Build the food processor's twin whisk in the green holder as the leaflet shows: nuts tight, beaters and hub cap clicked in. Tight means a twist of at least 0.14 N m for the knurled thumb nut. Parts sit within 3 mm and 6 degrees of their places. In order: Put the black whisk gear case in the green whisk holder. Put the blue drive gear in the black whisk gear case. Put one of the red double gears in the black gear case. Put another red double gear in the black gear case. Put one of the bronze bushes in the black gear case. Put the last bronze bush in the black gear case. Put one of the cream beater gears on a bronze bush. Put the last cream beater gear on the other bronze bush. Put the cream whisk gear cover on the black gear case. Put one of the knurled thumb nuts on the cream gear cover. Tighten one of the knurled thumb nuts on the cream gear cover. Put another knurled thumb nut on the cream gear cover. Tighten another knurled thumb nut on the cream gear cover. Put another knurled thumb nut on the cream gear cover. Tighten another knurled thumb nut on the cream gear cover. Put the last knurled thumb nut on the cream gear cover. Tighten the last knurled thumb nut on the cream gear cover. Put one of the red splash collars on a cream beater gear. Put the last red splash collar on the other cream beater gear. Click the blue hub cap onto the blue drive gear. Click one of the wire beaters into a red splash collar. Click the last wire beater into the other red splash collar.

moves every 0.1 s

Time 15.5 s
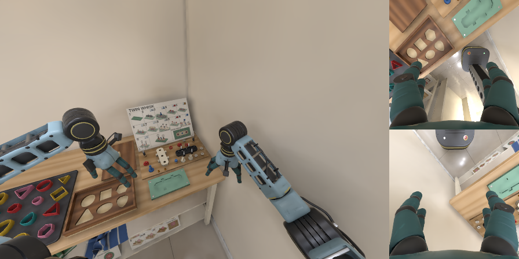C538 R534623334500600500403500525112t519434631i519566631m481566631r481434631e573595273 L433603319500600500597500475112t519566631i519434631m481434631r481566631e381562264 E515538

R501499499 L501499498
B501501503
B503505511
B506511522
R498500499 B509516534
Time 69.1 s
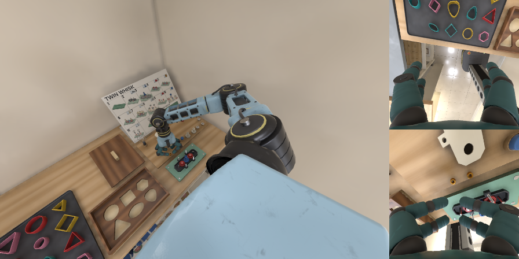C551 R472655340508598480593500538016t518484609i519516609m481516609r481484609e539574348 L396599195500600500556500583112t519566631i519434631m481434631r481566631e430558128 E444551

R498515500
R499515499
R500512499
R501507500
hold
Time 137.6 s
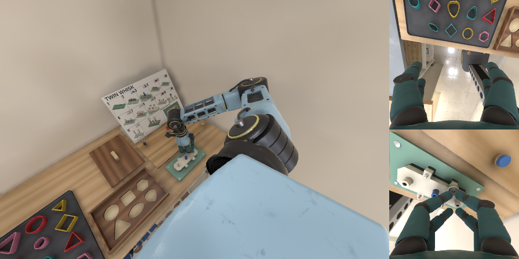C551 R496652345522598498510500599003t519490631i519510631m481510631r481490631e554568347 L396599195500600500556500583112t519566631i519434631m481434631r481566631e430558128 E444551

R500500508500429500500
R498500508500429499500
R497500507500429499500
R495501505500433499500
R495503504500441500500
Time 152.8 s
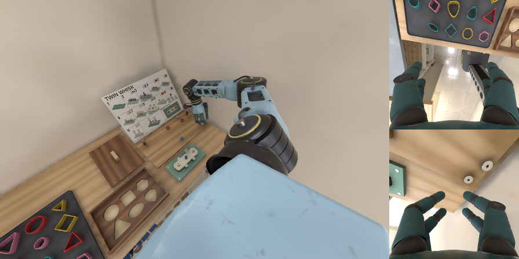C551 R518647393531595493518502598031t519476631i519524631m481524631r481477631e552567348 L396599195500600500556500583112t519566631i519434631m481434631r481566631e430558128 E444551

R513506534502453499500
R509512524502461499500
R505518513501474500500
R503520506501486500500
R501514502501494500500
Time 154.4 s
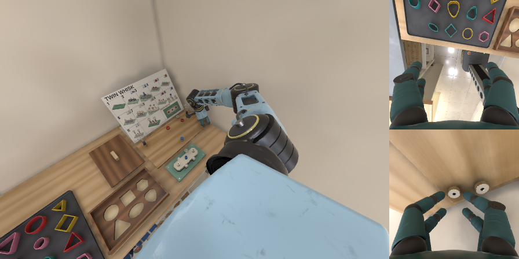C551 R521662402531595509473500596031t519476631i519524631m481524631r481477631e548573347 L396599195500600500556500583112t519566631i519434631m481434631r481566631e430558128 E444551

R500503499
hold
hold
hold
Rt500504500i500496500m500495500r500505500
hold
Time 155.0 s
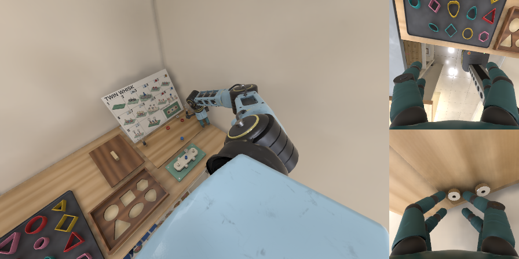C551 R520663402531595509473499596028t519478631i519522631m481522631r481479631e548574347 L396599195500600500556500583112t519566631i519434631m481434631r481566631e430558128 E444551

Rt500504500i500496500m500495500r500505500
Rt500504500i500496500m500495500r500505500
Rt500504500i500496500m500495500r500505500
Rt500504500i500496500m500495500r500505500
Rt500499500i500501500m500495500r500505500
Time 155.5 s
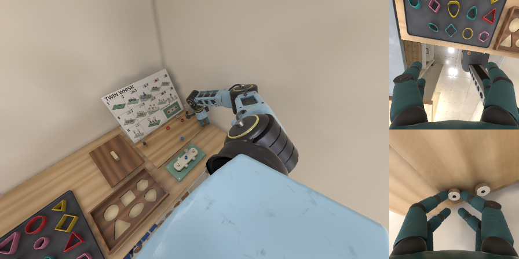C551 R520663402531595509473499596019t519483631i519518631m481514631r481486631e548574347 L396599195500600500556500583112t519566631i519434631m481434631r481566631e430558128 E444551

Rm500495500r500505500
Rm500495500r500505500
Rm500495500r500505500
Rm500495500r500505500
Rm500495500r500505500
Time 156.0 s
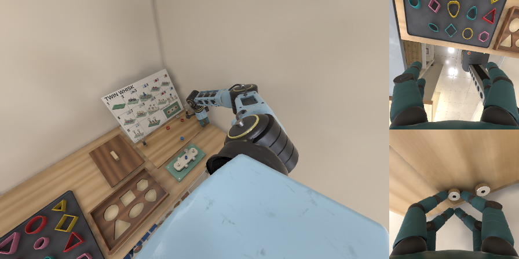C551 R520663402531595509473499596022t519482631i519519631m481508631r481493631e548574347 L396599195500600500556500583112t519566631i519434631m481434631r481566631e430558128 E444551

Rt500502500i500497500m500497499r500503499
Rt500506498i500491497m500492496r500508496
Rt500504500i500496500m500497499r500503499
Rt500501500i500498500m500497499r500504499
Rt500504499i500493498m500491496r500509496
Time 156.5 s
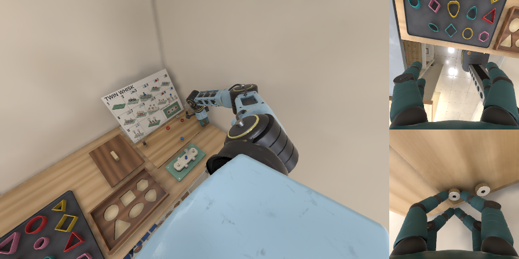C551 R520663402531595509473499596019t519483631i519518631m481507631r481494631e548574347 L396599195500600500556500583112t519566631i519434631m481434631r481566631e430558128 E444551

Rt500508497i500486495m500486493r500515493
Ri500486494m500485492r500515492
Rt500509497i500486495m500484493
hold
Rt500506498i500492497m500489495r500511495
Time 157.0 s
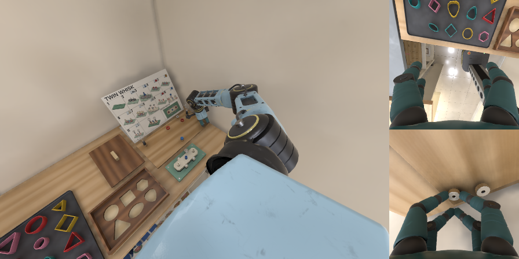C551 R520663402531595509473499596016t519484631i519516630m481506631r481495631e548574347 L396599195500600500556500583112t519566631i519434631m481434631r481566631e430558128 E444551

Rt500503499i500495499m500493497r500507497
hold
R501495499
R501487499i500494498
R500474496
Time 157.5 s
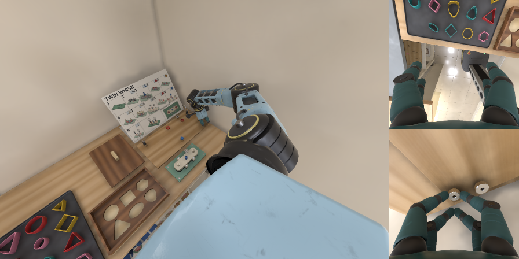C551 R520661402531595509473499596017t519484631i519517631m481506631r481494631e549573347 L396599195500600500556500583112t519566631i519434631m481434631r481566631e430558128 E444551

R498460489500498500500
R495457475500496500500i500493498m500492497
R491464456500494500500t500505498i500492497m500490495r500510495
R487477440499492500500t500506498i500490497m500489495r500511495
R485488430499491500500t500507498i500489496m500487494r500513494
